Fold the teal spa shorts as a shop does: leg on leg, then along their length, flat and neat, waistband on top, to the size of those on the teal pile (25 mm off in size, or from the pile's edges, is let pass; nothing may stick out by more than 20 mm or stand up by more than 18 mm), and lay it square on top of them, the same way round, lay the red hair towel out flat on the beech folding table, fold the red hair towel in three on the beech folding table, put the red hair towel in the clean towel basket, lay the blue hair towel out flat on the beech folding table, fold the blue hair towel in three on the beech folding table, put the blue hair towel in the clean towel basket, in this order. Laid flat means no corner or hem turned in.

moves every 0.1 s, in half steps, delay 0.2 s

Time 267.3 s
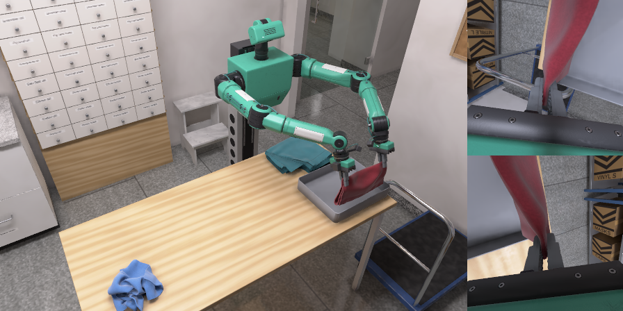C538 R625794564519593468549463421007e528731616 L678793597520593468452538579008e668735708

R479548532 L479546534497500499500
R475544538499500498500 L475544538
R473542539 L474544541
R473544539499500498500 L475542538499500498500
R474544541 L476542540499500498500
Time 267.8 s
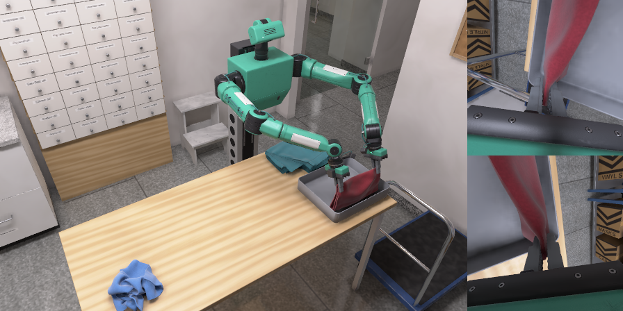C538 R621808570520592467548461421007e522736614 L675807603520592467452539579008e672741714

R474542541500500500500 L474540541
R474540541 L474538541
R473538539 L474540541500500500500
R475538538500500500500 L475540538
R479536536e495512498 L476536536
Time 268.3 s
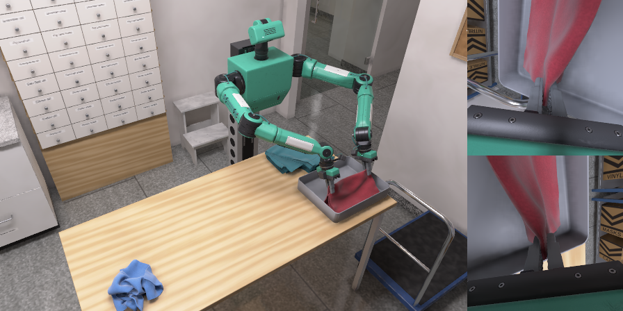C538 R615820580521592466548460422007e516739611 L669819613521592466452540578008e677745721

R479534532e497510499 L480532531500500500500
R480530527 L481530528
R484528525 L485526526
R486524521 L487522523
R489518517 L489518517
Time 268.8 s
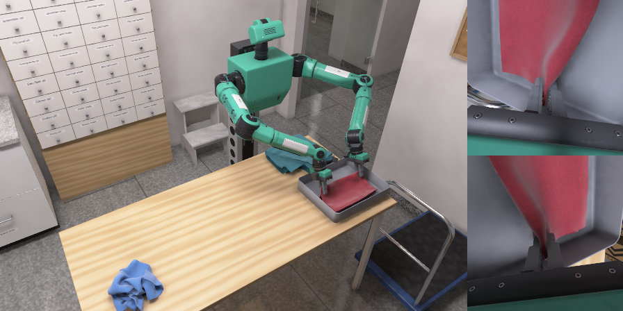C538 R610830589521591465548459422007e512741610 L663829622521591465452540578008e679749726

R490512515 L490514515e499504498
R494506510 L493506508
hold
R498498501
hold
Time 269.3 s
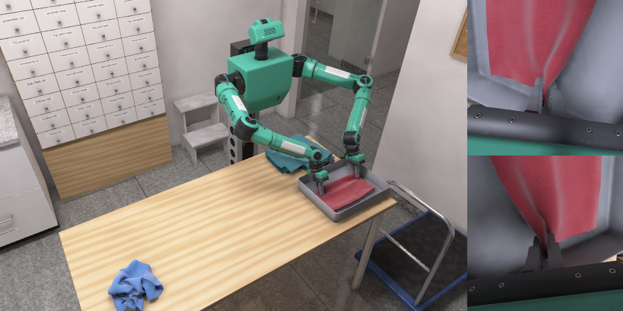C538 R607835593521591466548459422007e511743610 L661834626521591465452540578008e680750727

R496498502500500500540 L496496502500500500540
R495492507500500500540 L495492507500500500540
R492486511500500500537 L492486511500500500540
R491478514504500503500 L491480514504500503530
R490474515507500505500 L490474515507500505500
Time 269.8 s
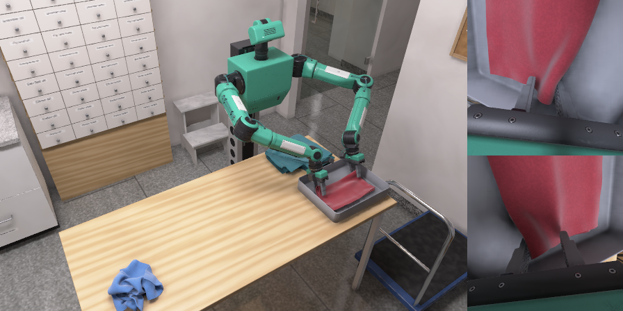C538 R607834593521591466548460422047e511743610 L660833626521591466452540578040e680750728

R490468515510500506500 L491468514510500506500
R490466512513500507500 L490464512513500507500
R492458511514500509500 L492458511513500507500
R494452510514500509500 L493450508514500509500
R495446507514500509500 L495446507514500509500
